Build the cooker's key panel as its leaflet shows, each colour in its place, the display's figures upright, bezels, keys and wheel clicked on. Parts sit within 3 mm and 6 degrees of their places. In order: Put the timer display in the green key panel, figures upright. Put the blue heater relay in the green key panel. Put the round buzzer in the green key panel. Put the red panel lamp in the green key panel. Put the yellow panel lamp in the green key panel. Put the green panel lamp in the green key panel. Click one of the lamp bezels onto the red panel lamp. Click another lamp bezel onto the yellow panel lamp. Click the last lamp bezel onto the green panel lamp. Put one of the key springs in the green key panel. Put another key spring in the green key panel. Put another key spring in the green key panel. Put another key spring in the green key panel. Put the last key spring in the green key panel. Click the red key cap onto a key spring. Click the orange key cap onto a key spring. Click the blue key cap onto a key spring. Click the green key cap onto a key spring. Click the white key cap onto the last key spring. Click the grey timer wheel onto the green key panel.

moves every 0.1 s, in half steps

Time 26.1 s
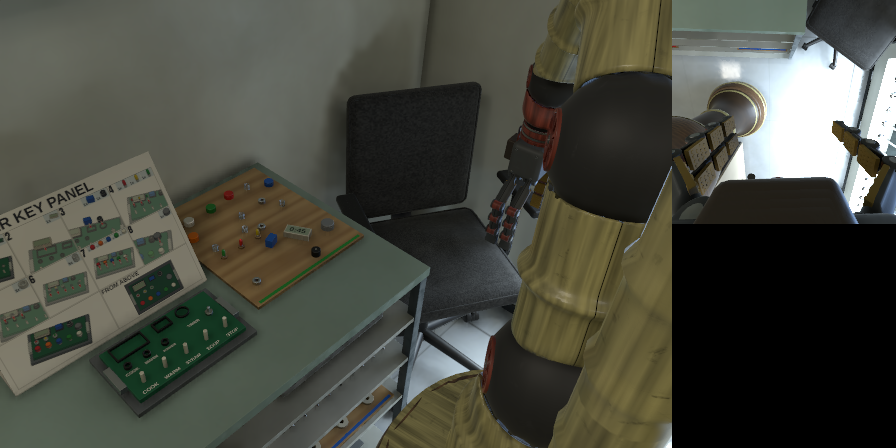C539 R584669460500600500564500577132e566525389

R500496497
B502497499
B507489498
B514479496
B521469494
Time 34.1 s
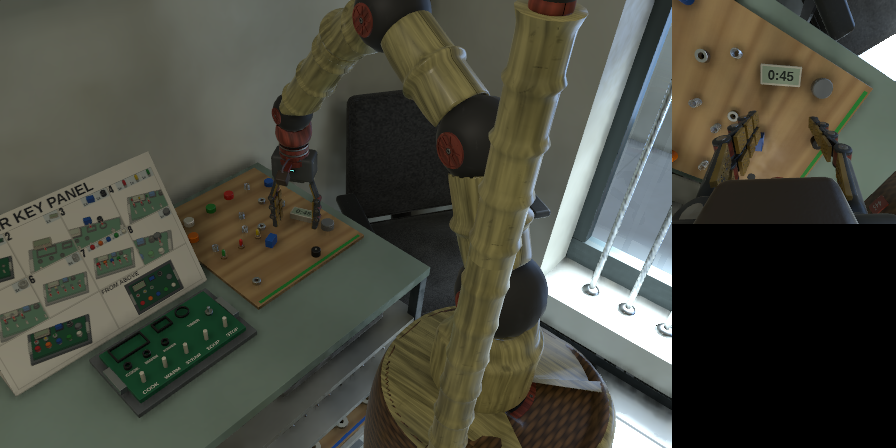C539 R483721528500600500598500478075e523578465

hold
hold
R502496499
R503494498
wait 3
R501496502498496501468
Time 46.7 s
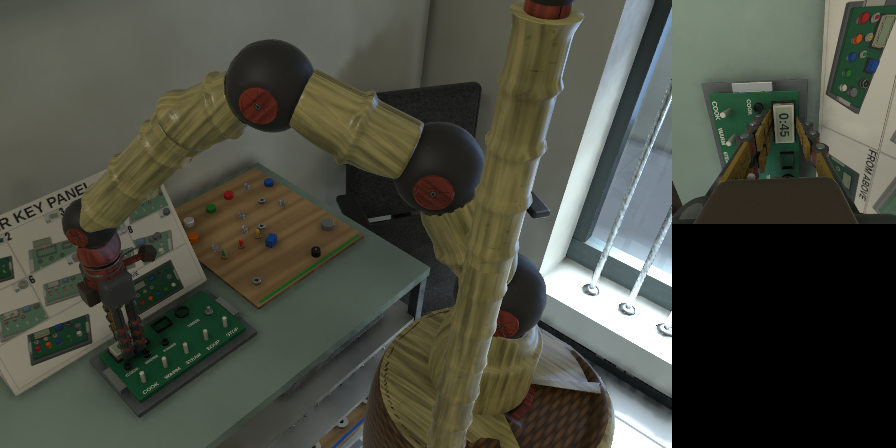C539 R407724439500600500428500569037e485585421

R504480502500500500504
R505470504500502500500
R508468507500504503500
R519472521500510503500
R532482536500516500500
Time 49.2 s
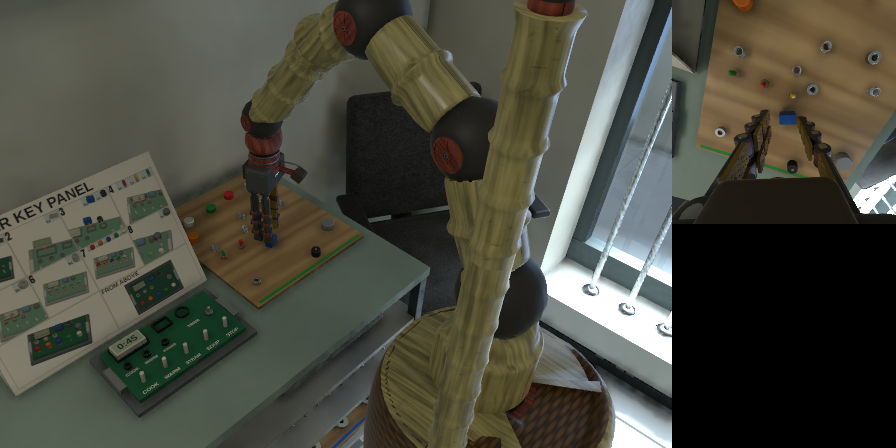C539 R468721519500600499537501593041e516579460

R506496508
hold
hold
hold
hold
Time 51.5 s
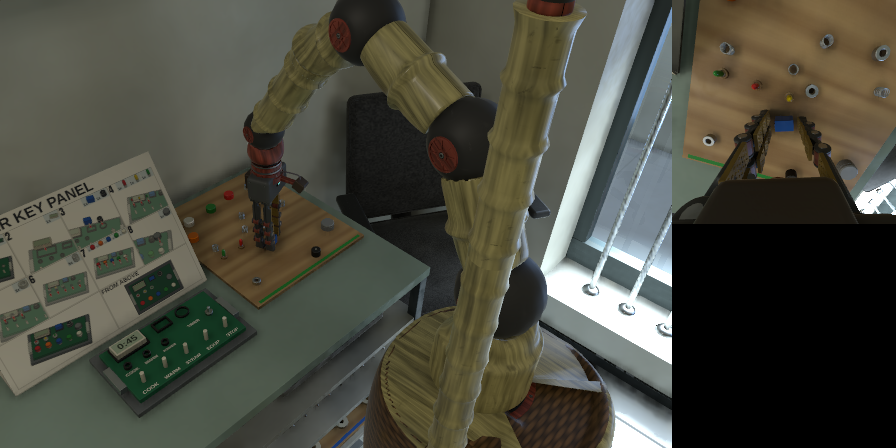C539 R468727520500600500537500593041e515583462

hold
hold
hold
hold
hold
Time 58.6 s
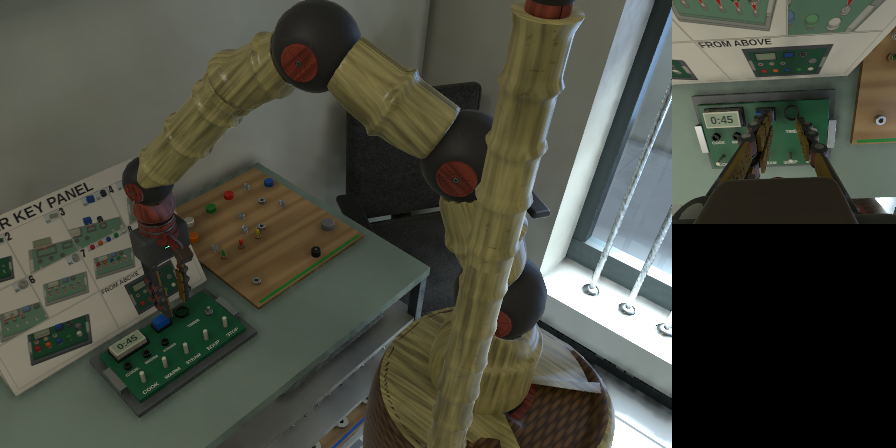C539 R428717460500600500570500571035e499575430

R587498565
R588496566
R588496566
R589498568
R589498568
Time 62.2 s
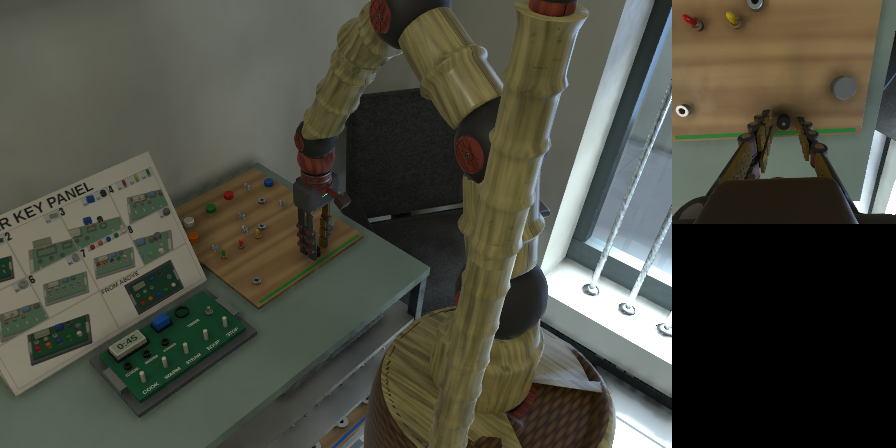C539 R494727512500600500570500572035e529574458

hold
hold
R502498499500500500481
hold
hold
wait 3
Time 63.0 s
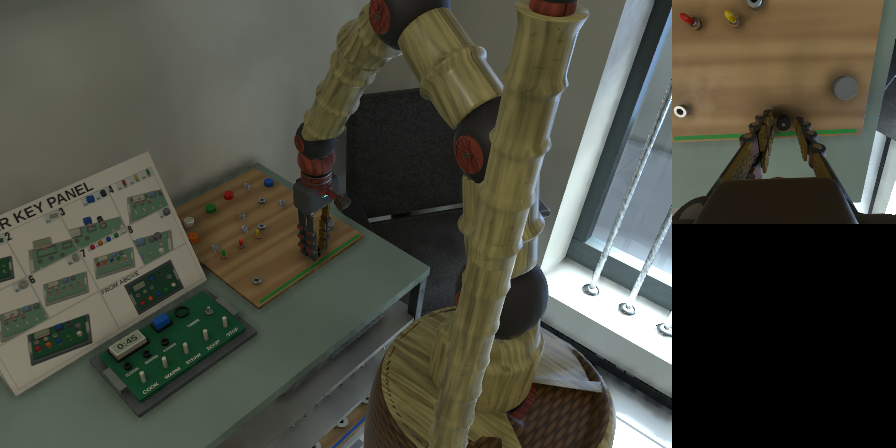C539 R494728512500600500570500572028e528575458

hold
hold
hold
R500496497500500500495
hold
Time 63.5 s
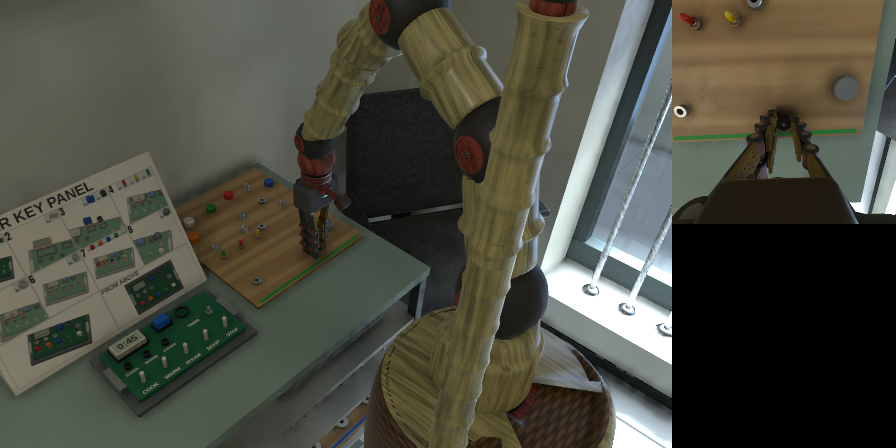C539 R494728512500600500570500572020e528575458

R502488499
R502480499
R498464497
R494454492
R479454483
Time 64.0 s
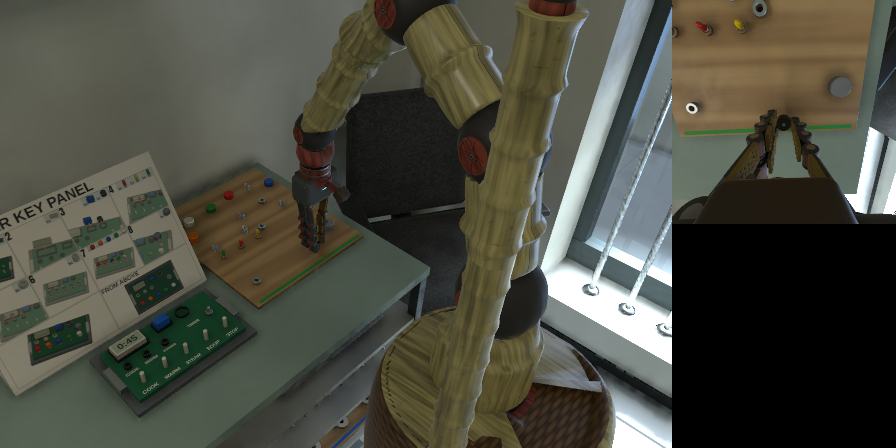C539 R494721511500600500570500572020e530571454

R464462469
R444472457
R429480446
R421488439
R419494436
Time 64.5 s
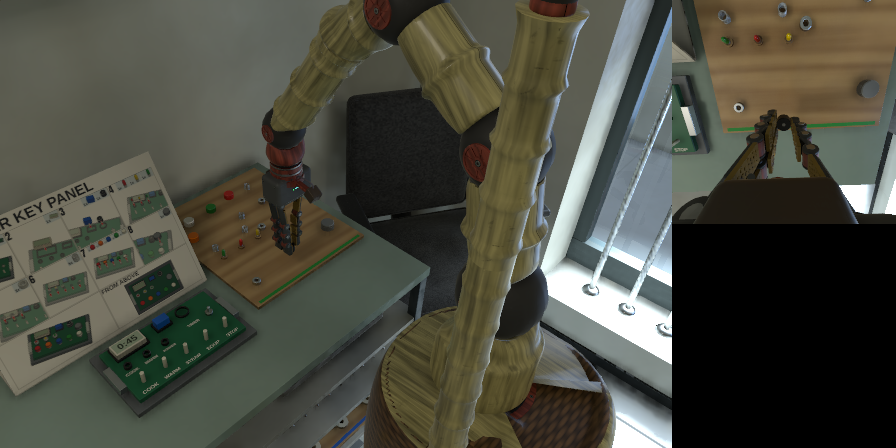C539 R480715501501600500570499572019e525568446

R419498436
R419498436
R419498436
R417498437
R417496437
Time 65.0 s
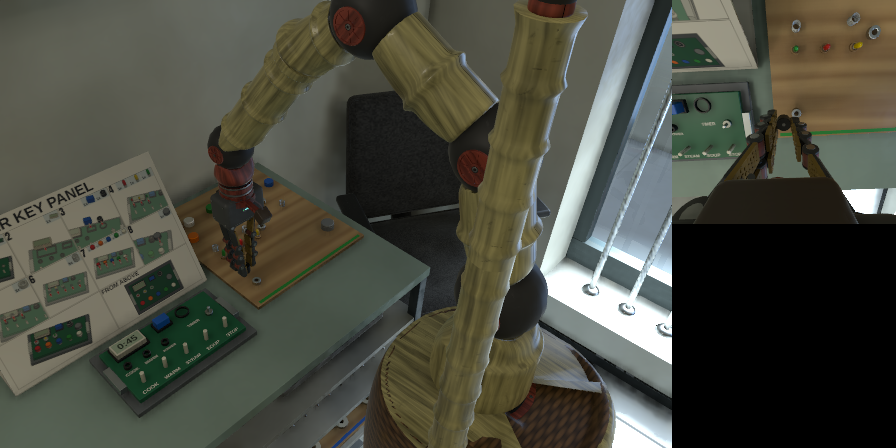C539 R458715484501600500570499572019e514570439

R419496436
R421496439
R426498443
R437500450
R447500460
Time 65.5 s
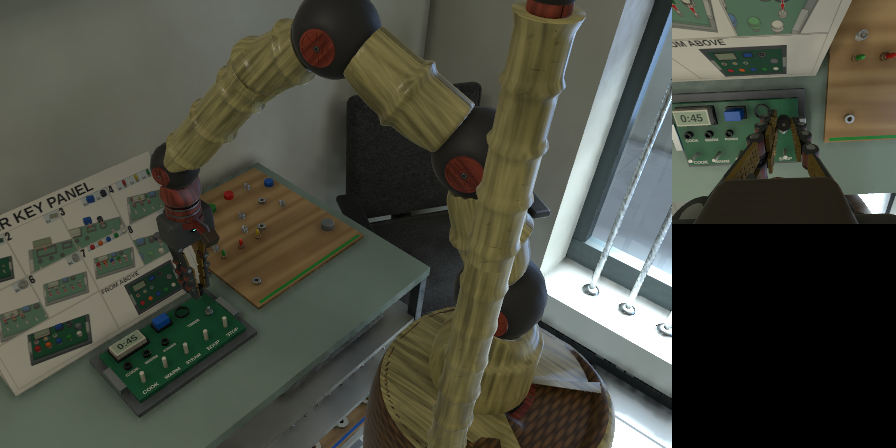C539 R435715467501600500570499572019e503574433

R463506471
R474512479
R487520487
R496522495
R502518499
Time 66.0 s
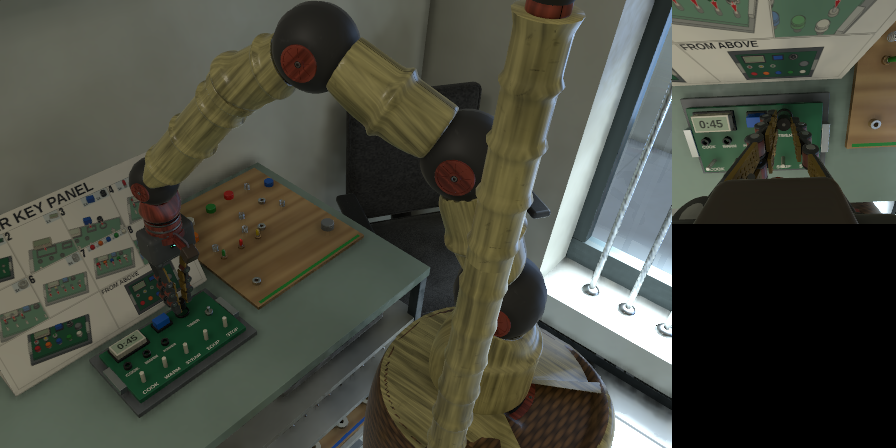C539 R428720462500600500570500572019e498577431

R501508502
R503500500
hold
hold
hold
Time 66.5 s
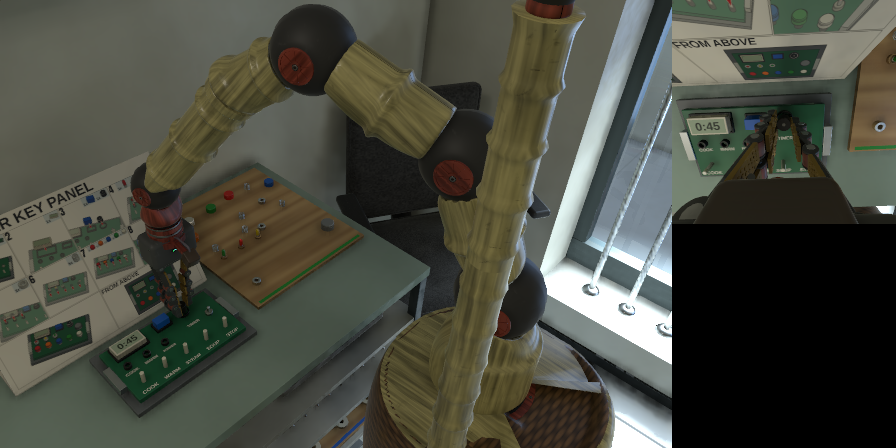C539 R428721462500600500570500572019e497578432

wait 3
R504496502
hold
R503496500
hold
hold
R503498500
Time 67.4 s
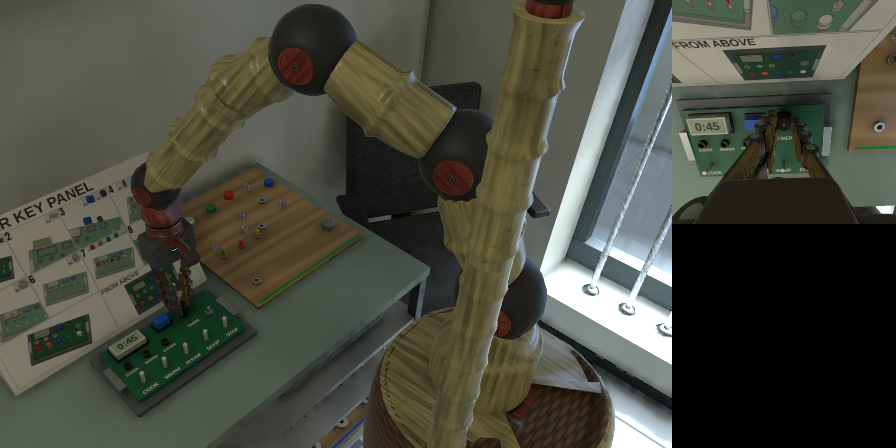C539 R428721462500600500570500572019e497578432

R503502500
R503504500
R503504500
R503504500
hold
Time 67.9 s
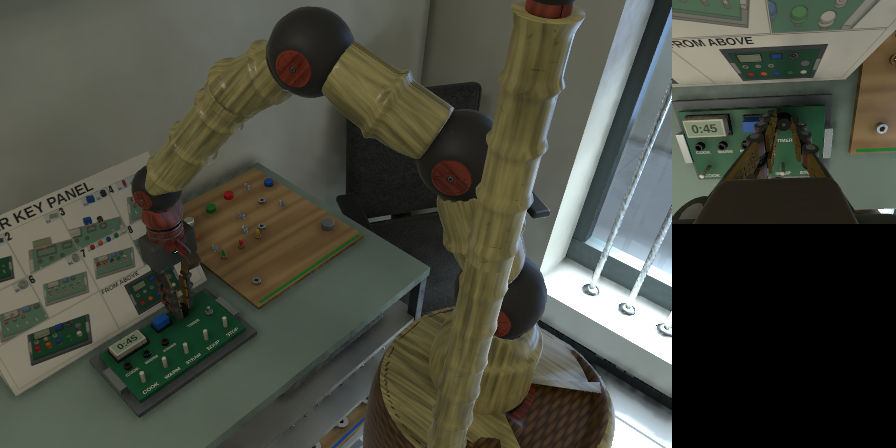C539 R428723462500600500570500572019e496579432

hold
hold
R503500500
hold
R502500499
R502500499501500502510
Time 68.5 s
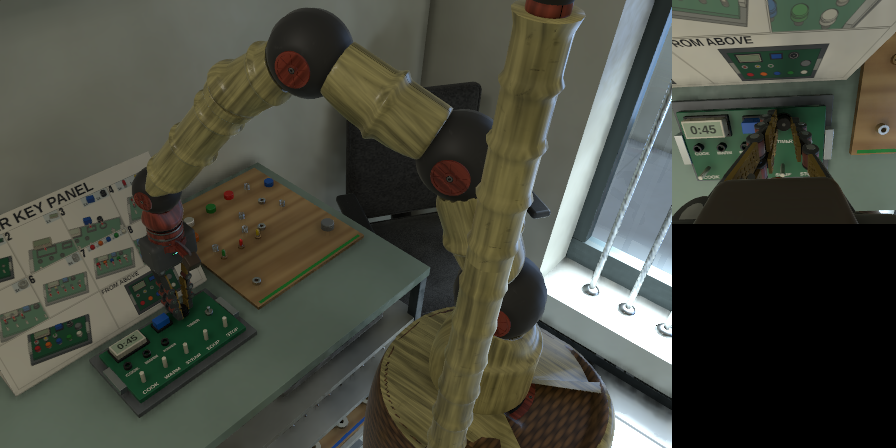C539 R428724462500600500570500572019e496580432

R503500500500500500508
R503500500500500500500
hold
hold
hold
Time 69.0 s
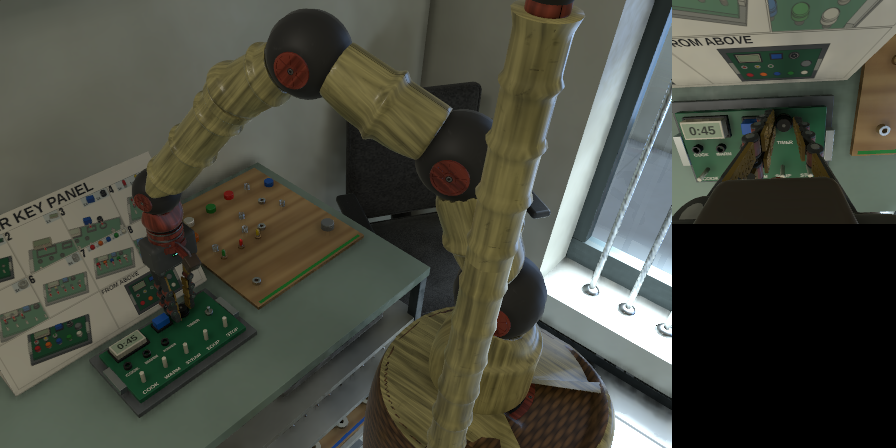C539 R428724462500600500570500572028e496580432

R504494499
R503486500
R503478500500500500493
R504468502
R508466507
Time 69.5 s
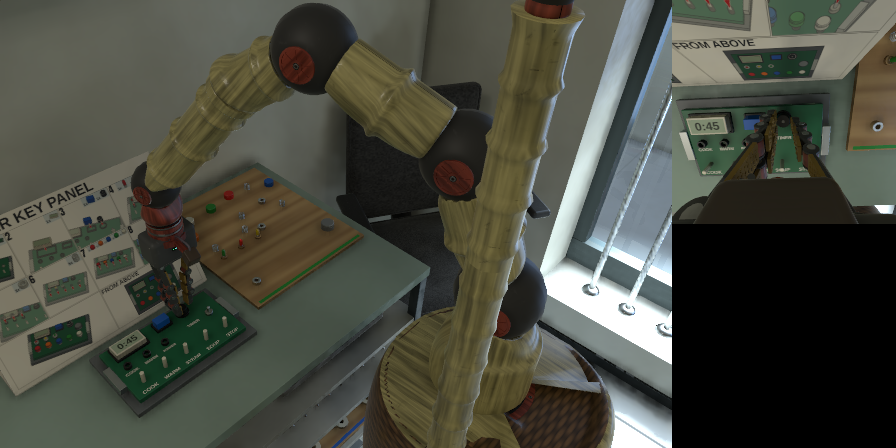C539 R428720462500600500570500572021e497578432

R518470524
R530480543
R543490563
R552494581
R555496592
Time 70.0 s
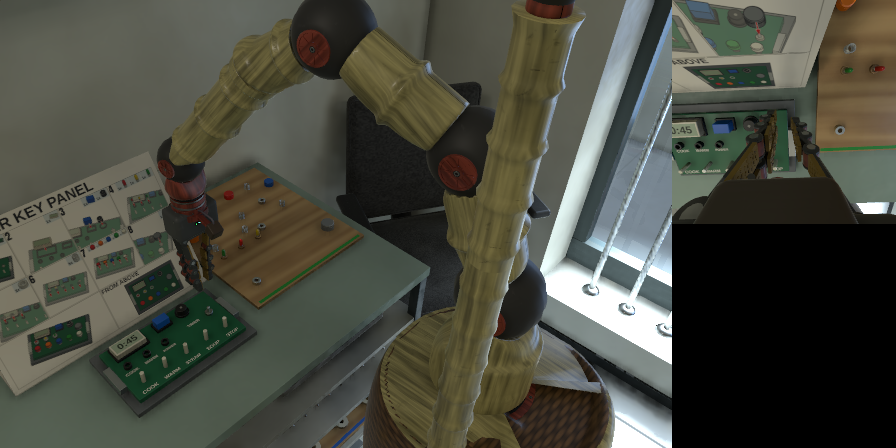C539 R438717478500600500570500572021e503575437

R552496598
R549498601
R545500602
R538506597
R531512587
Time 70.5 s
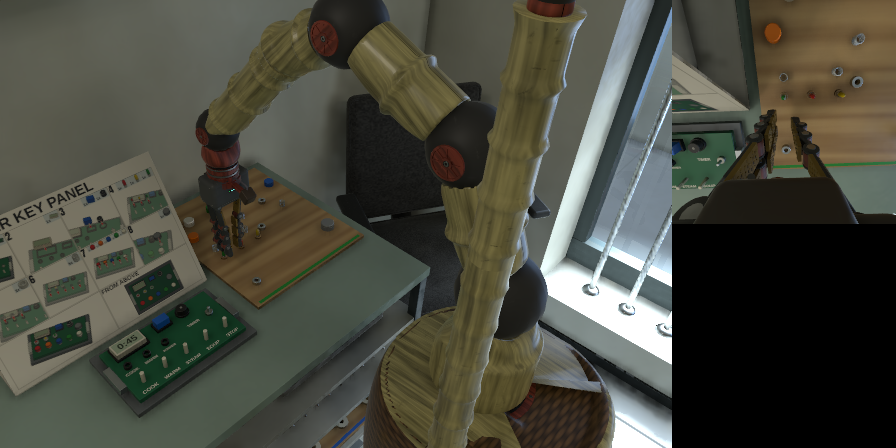C539 R449718504500600499570501572021e508578451

R525516572
R518514557
R512508539
R507502522
R504498509
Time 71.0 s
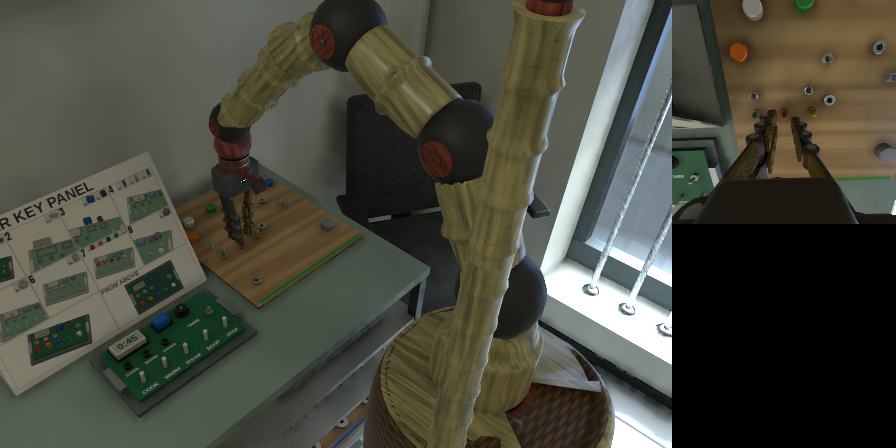C539 R452721516500600500570500572021e509583459

hold
hold
hold
hold
R500500500
R500506500
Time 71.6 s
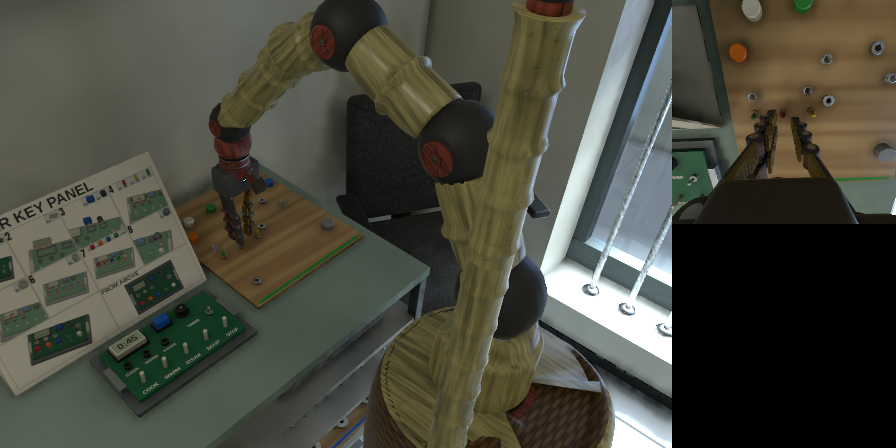C539 R452721516500600500570500572021e508583459

R502514499
R503518498
R504518499
R503514500
R503508500
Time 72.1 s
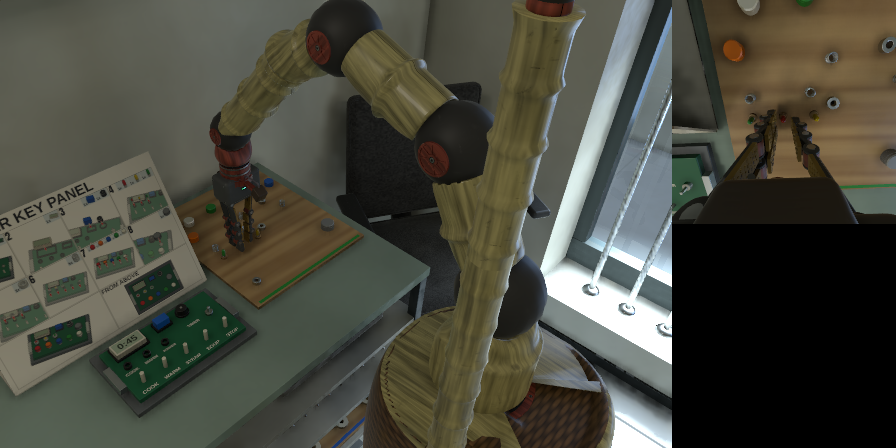C539 R452726516500600500570500572021e507586460

R502502499
R502498499
R502496499498500501486
hold
hold
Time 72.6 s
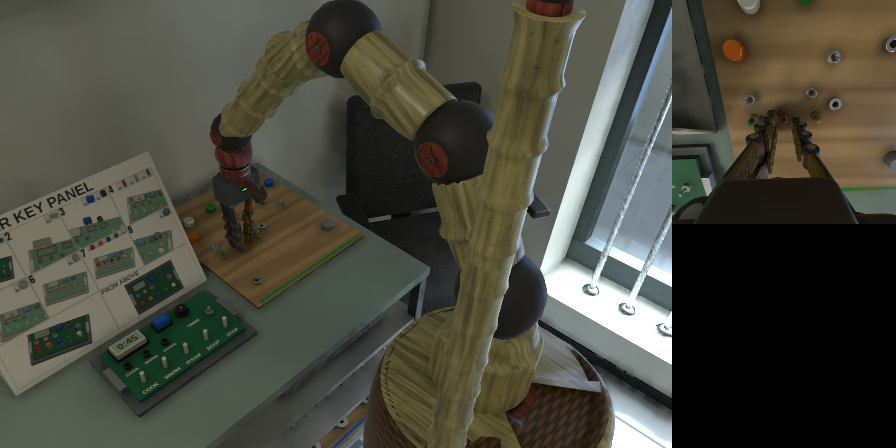C539 R452727516500600499570501572021e507586460

R503498500
hold
hold
hold
hold
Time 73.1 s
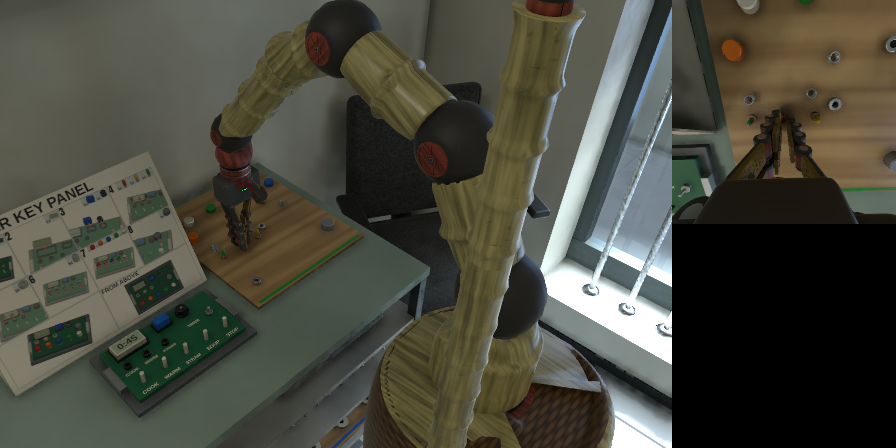C539 R452727516500600499570501572007e507586461

R503494500
R503488500
R502478499
R501464494
R499454488
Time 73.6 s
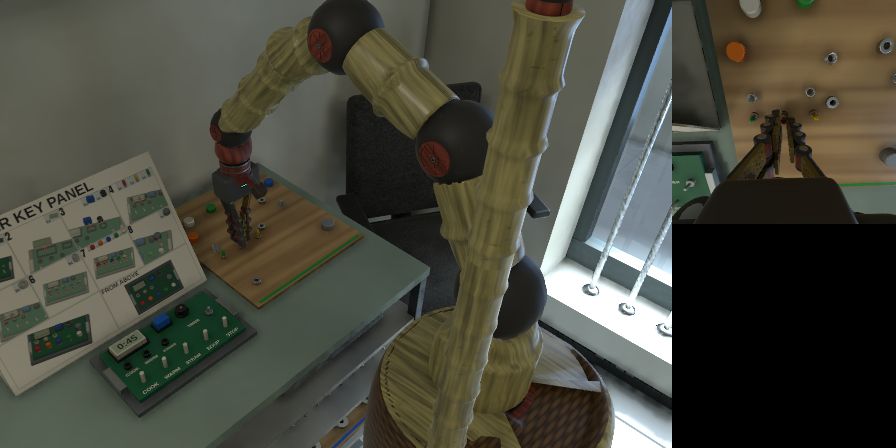C539 R452724516500600499570501572006e508584459

R494454472
R486460455
R478472431
R471480412
R466488403500500500500
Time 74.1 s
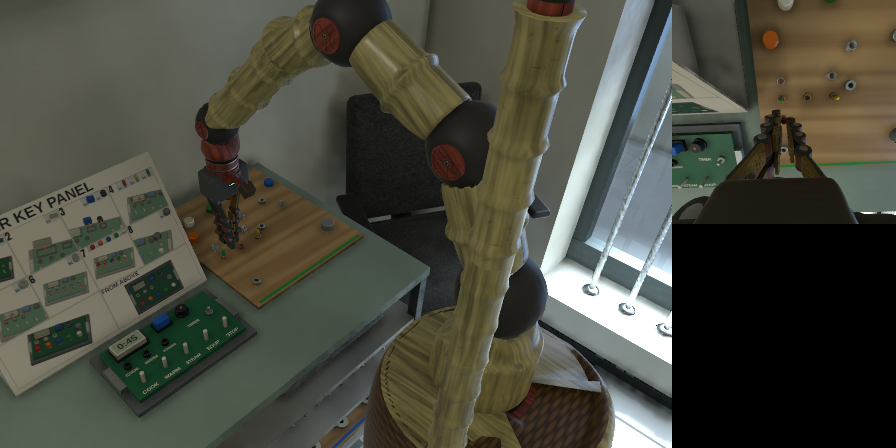C539 R447715501500600500570500572006e509577449

R463494402
R462498401
R462498401
R462496403
R460496405
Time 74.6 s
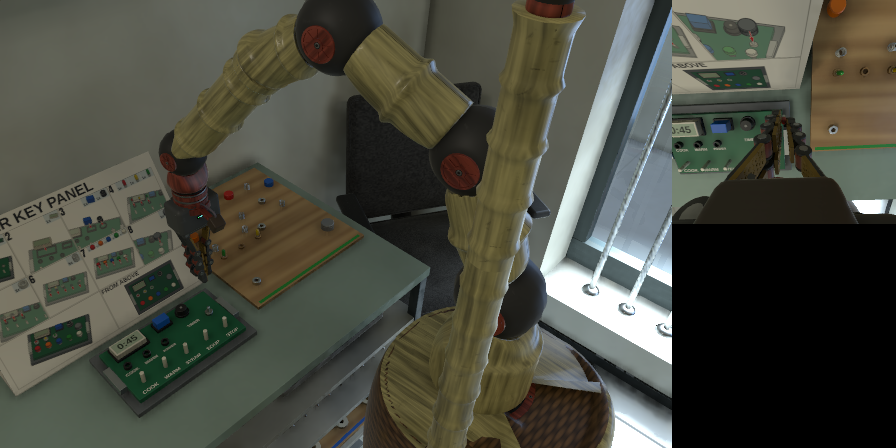C539 R436714475500600501570500572006e504574436

R457496404
R456496403
R454496404
R454498407
R454498410
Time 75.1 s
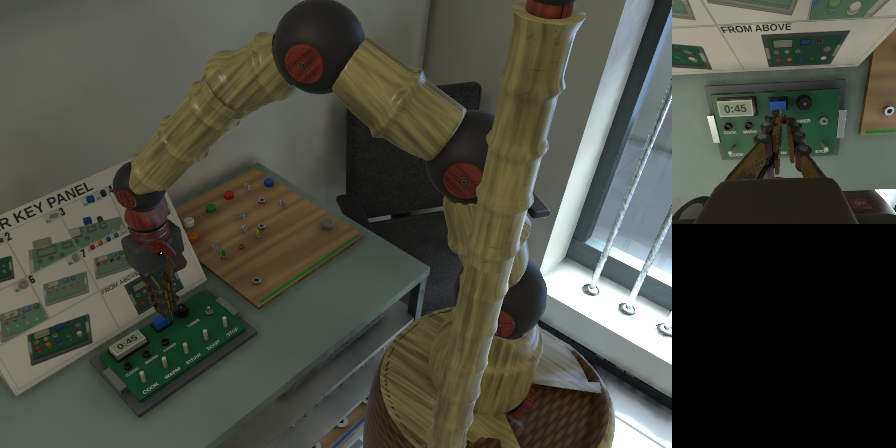C539 R425714452500600500570500572006e498575424

R453496412
R457496424
R464498437
R474504452
R481508465
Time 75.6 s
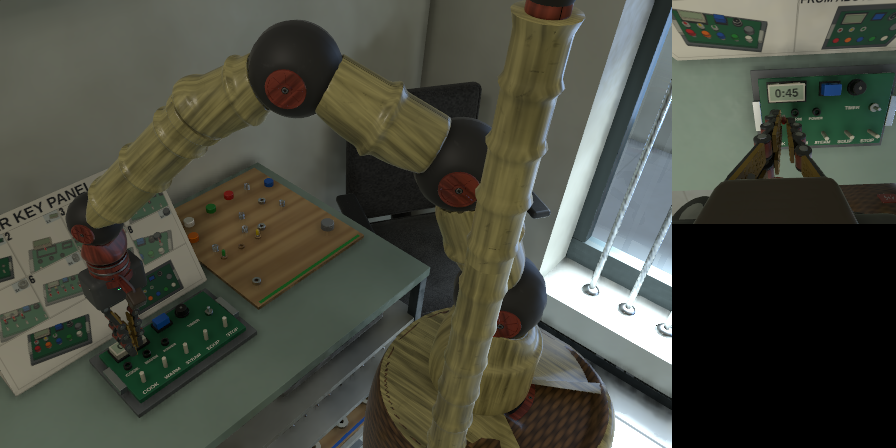C539 R412715430500600500570500572006e492577416

R489516478
R496520491
R502516499
R503510500
hold
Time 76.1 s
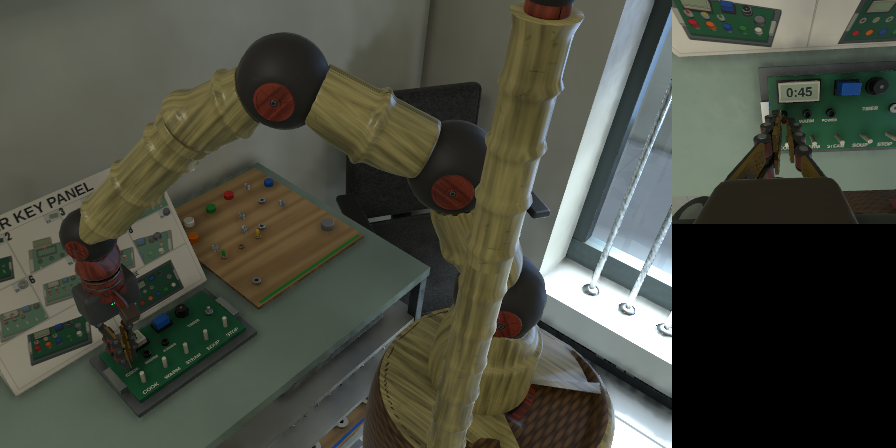C539 R411720427500600500570500572006e489580415

hold
hold
R502498499
R502500499
R503504500
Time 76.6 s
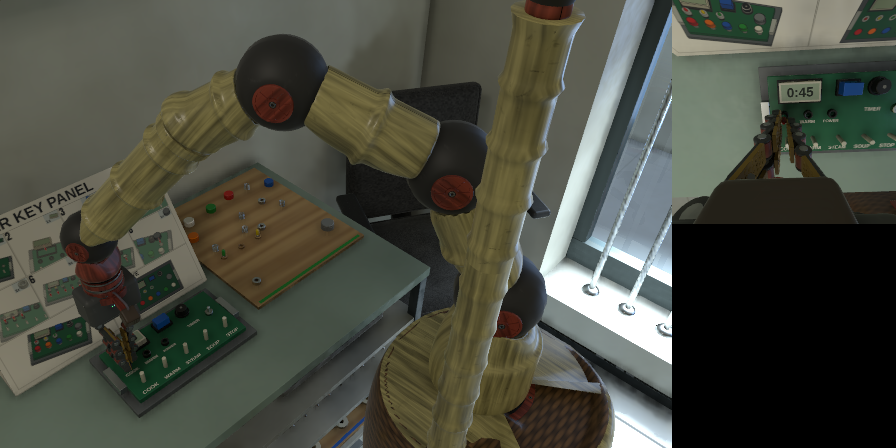C539 R410721427500600500570501572006e489581415

R503506500
R503504500
R503500500
hold
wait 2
R502500499
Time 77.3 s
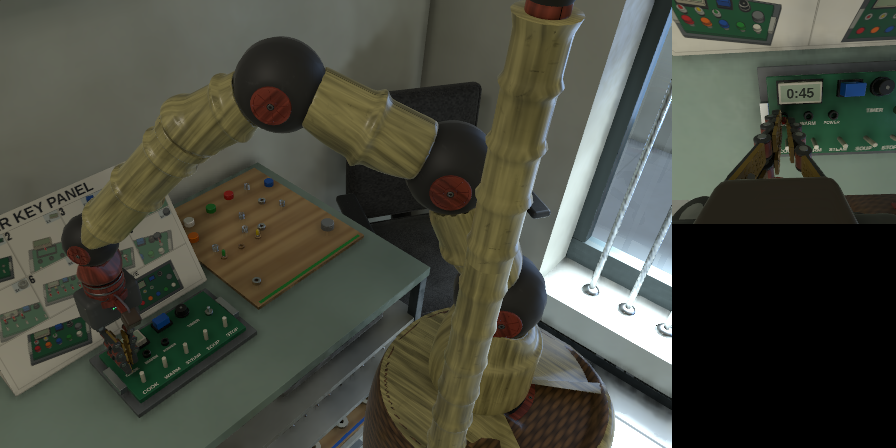C539 R410722427500600500570501572006e488582415

R502502499
R503504500
R503500500500500500510
R503498500
hold
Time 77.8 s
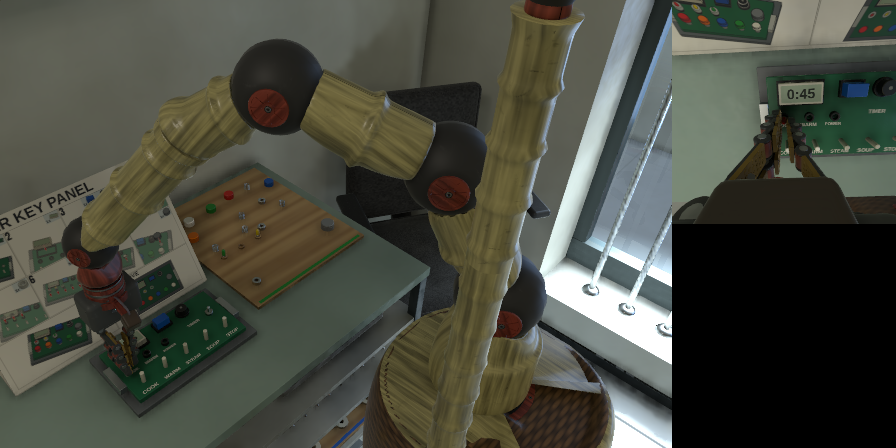C539 R410723427500600500570501572007e487582415

hold
hold
hold
hold
R503490500
R503480500500500500504
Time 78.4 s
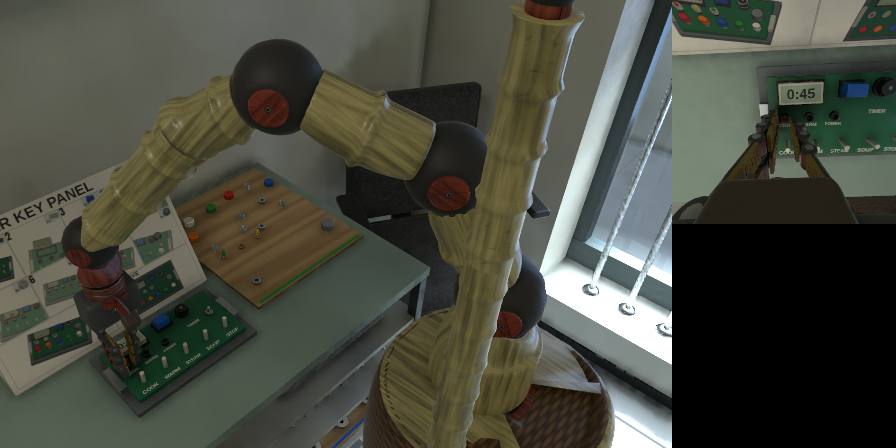C539 R410723427500600500570500572017e487582415

R505472504
R507468510
R515474526
R526482543
R536490563
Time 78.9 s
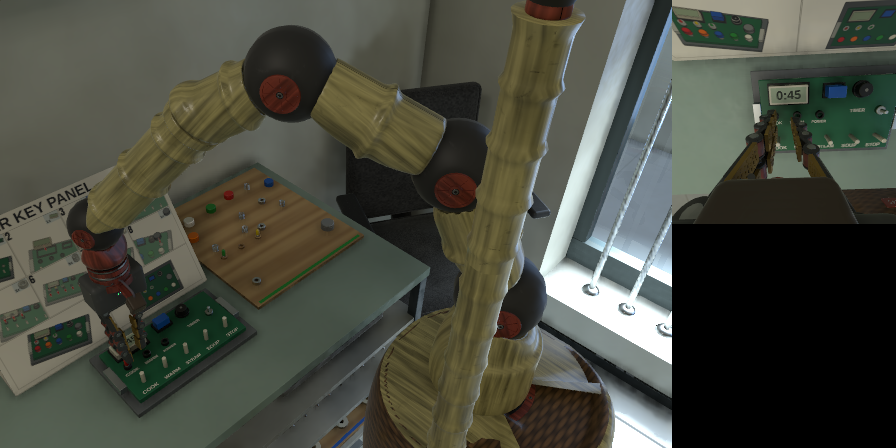C539 R413717432500600500570501572021e491578417

R542492578
R547496588
R549496591
R549496591
R550498592
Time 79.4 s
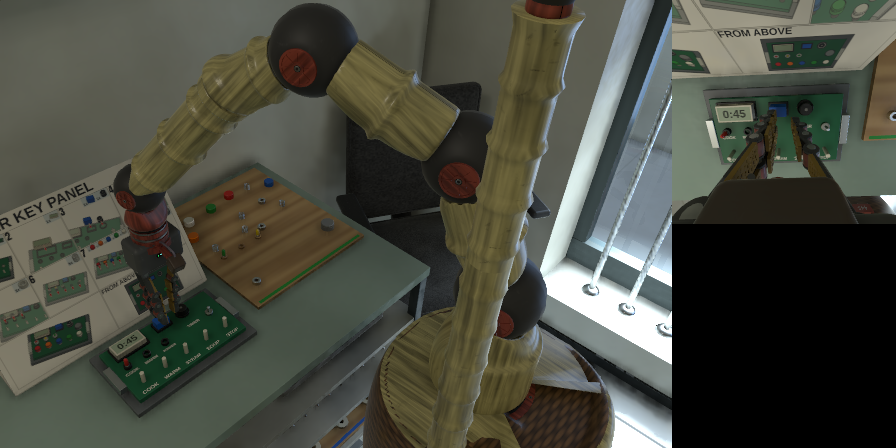C539 R425717455499600499570501572021e498576428

R550498592
R549496591
R549496591
R549496591
R550496592
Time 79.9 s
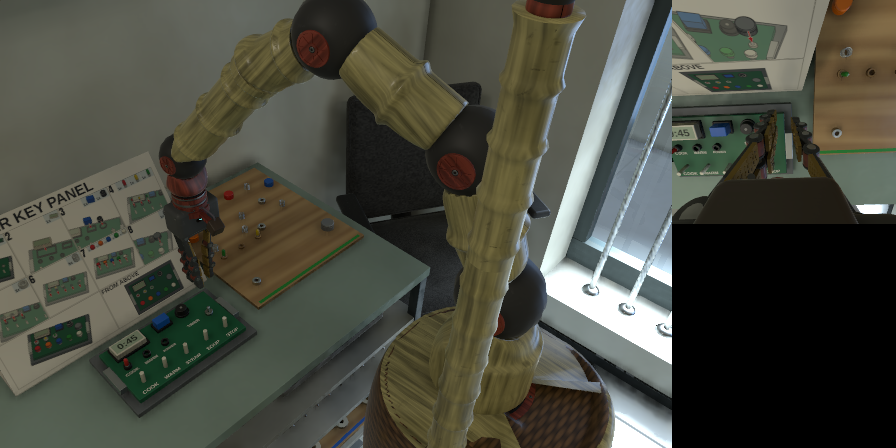C539 R438717480500600499570501572021e504576440

R550496592
R549496591
R549498591
R549498591
R548500589
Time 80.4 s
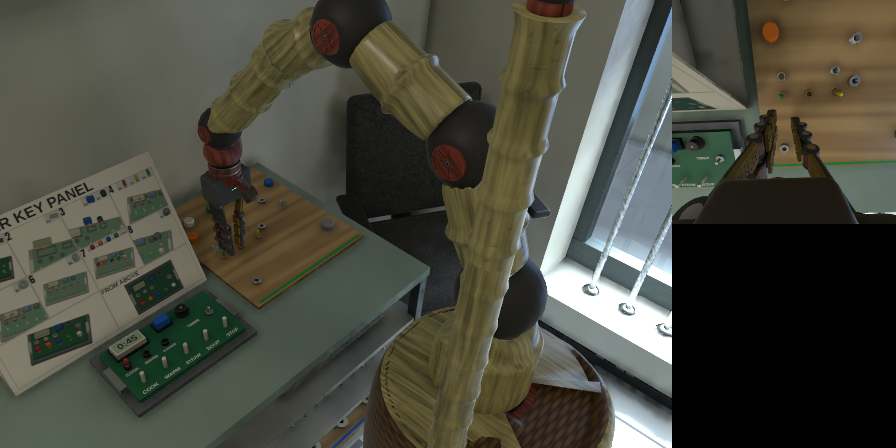C539 R449717502500600499570501572021e510578452

R542506581
R539512571
R532514559
R526512543
R516508528
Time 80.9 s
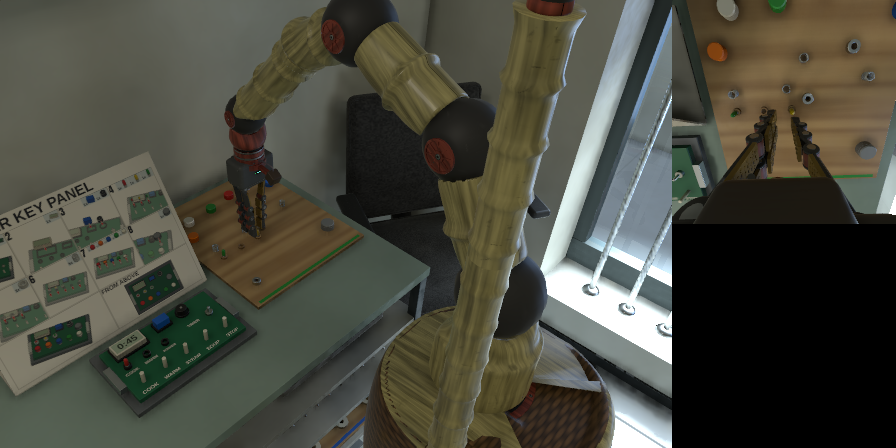C539 R460721522500600499570501572021e512583462

R511502517
R506496508
hold
hold
R500498497
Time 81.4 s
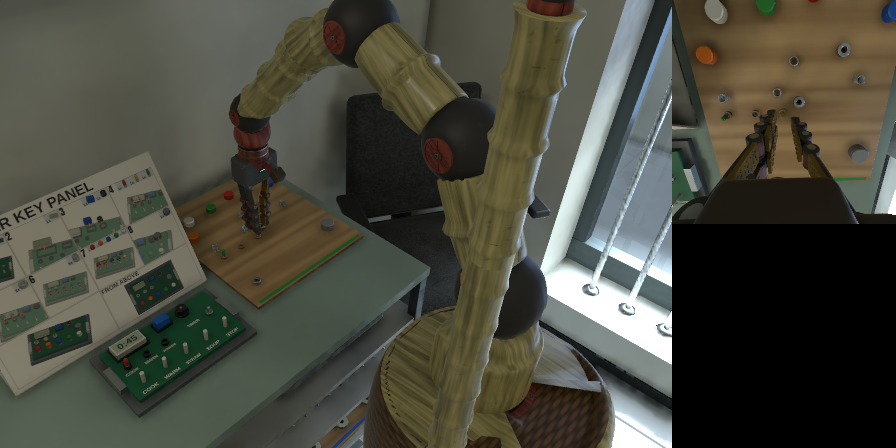C539 R461721525500600500570500572021e513584463

hold
hold
hold
R500498497
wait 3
R503500500
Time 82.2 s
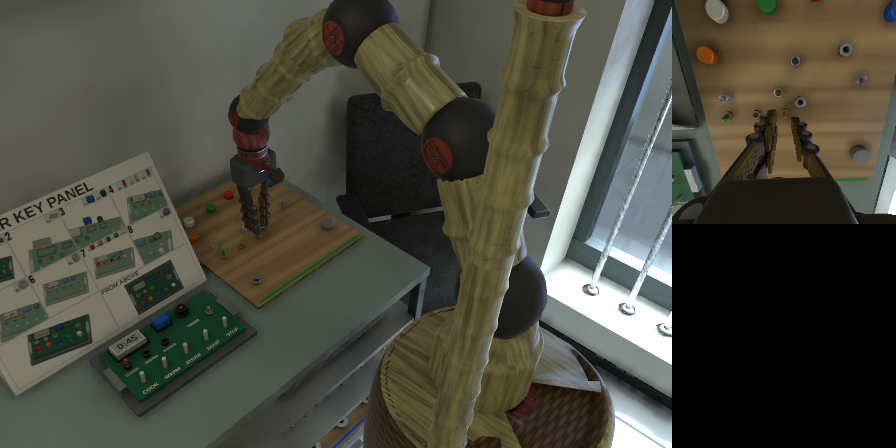C539 R461721525500600500570500572021e513584463

R503506500
R503512500
R502518499
R502516499
R502512499
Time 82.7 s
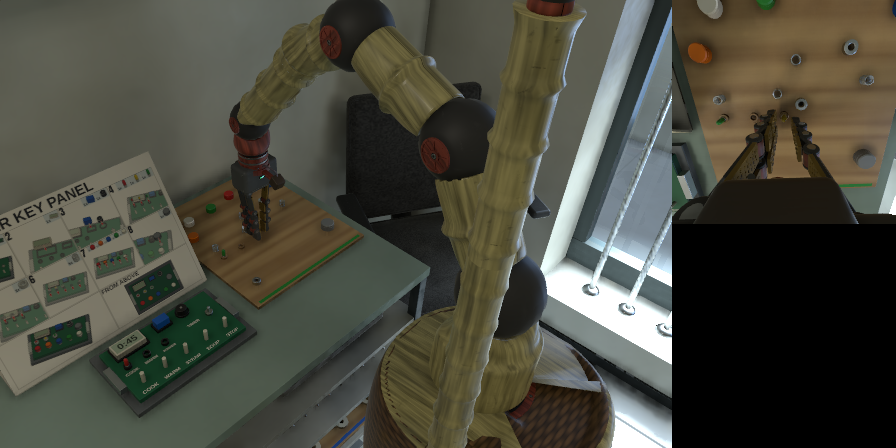C539 R461726525500600500570500572021e512586465

R502506499
R502504499
hold
hold
R502496499501500502486
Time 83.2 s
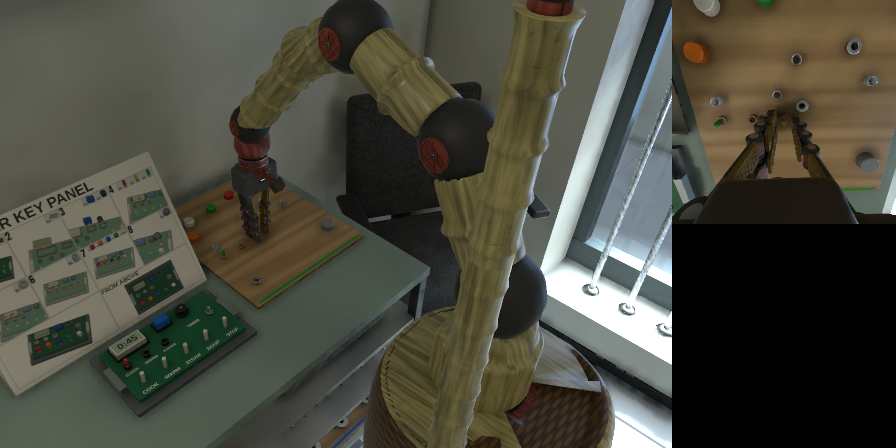C539 R461727525500600500570500572021e511587465

hold
R503496498500500500500
hold
hold
hold
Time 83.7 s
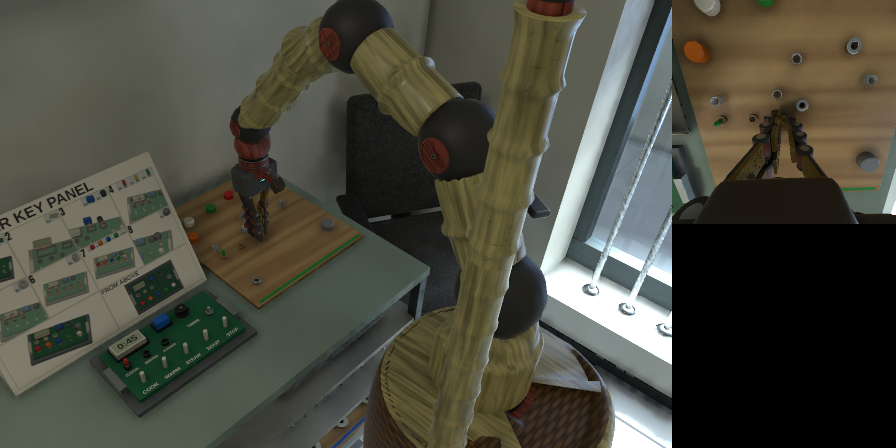C539 R461727525500600500570500572007e511587465

hold
hold
hold
R503488500
R502478499
R499462496
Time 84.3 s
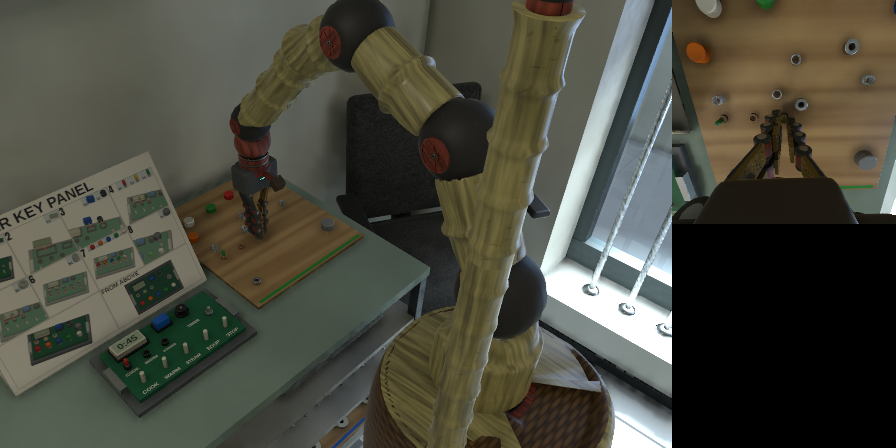C539 R461725525500600500570500572007e512586464

R496454488
R489454473
R479462453
R468472431
R462480413
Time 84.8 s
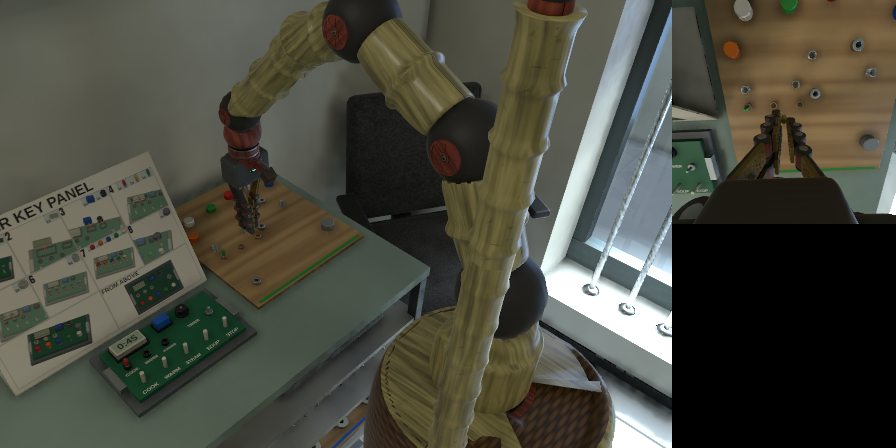C539 R456715515500600500570500572007e512579456

R457490404
R456494403
R456498403
R458498402
R456498403
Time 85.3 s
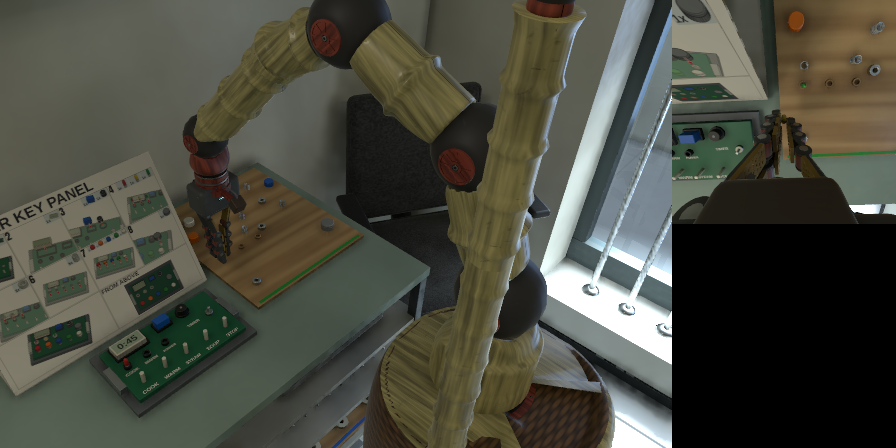C539 R444715489500600501570499572007e508575443

R456496403
R456496403
R456496403
R458498402
R457496404
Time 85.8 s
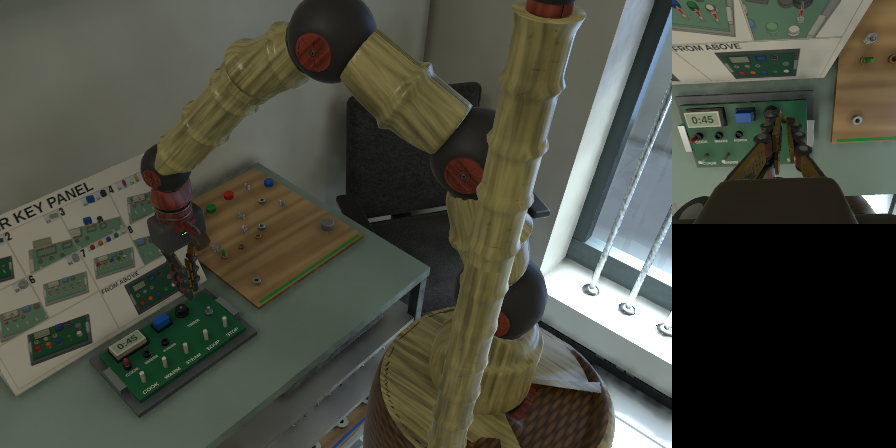C539 R431715463500600501570499572007e502574431

R457496404
R458496409
R463498418
R469498430
R477502447
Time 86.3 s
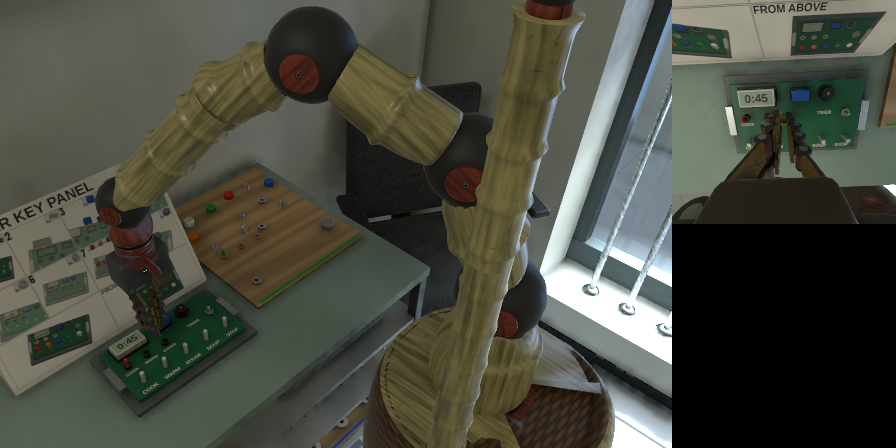C539 R420715440500600501570500572007e496575420

R484508462
R492516476
R496522488
R499518496
R502510499
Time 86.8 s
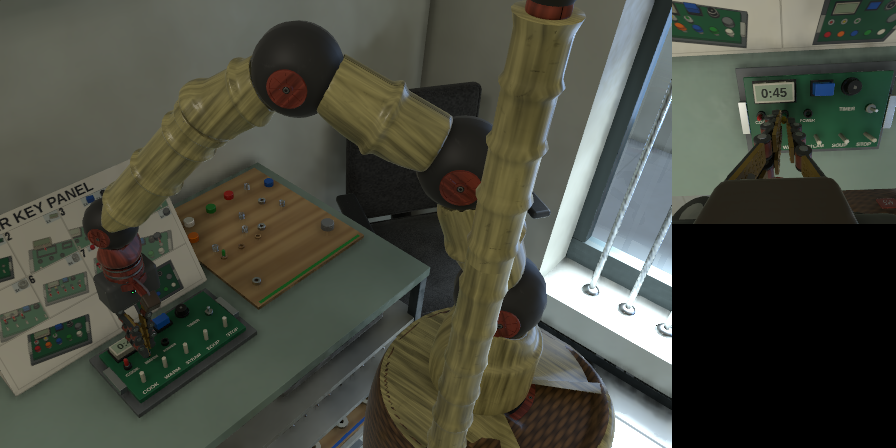C539 R417720434500600500570500572007e493578418

hold
hold
hold
hold
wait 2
R504496502
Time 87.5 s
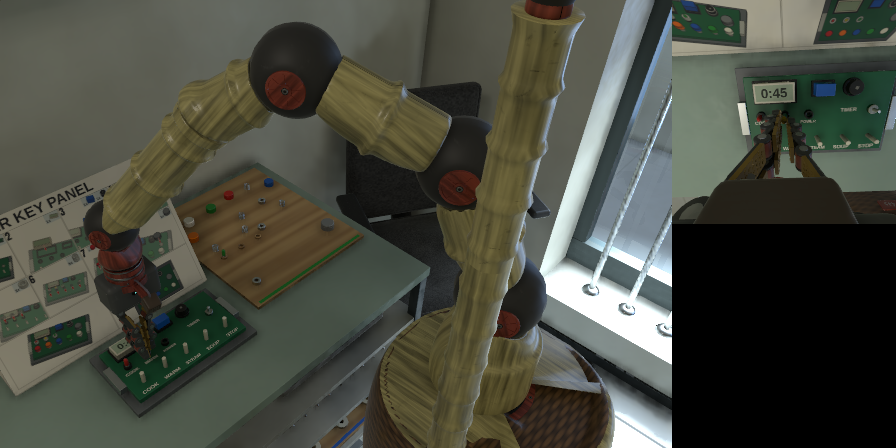C539 R417720434500600500570500572007e492578418

hold
hold
hold
R503498500
R503500500
R503502500
